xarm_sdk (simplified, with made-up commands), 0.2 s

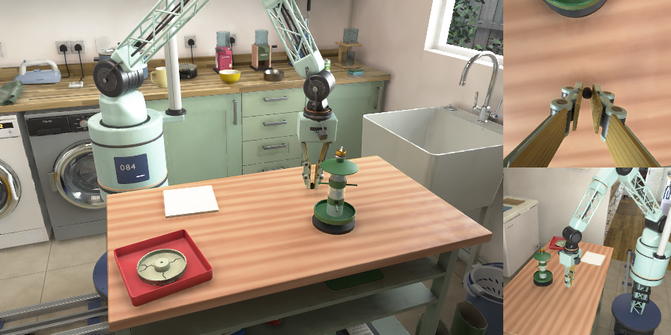R 541 589 47, 1 0 -100, -33 -95 0, 15. Camera 1646 1 703, -85 28 -44, 31 95 0
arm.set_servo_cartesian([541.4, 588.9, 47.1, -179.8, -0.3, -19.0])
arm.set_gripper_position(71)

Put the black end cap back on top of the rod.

arm.set_servo_cartesian([547.8, 588.9, 96.1, -180.0, -0.2, -19.0])
arm.set_gripper_position(2)
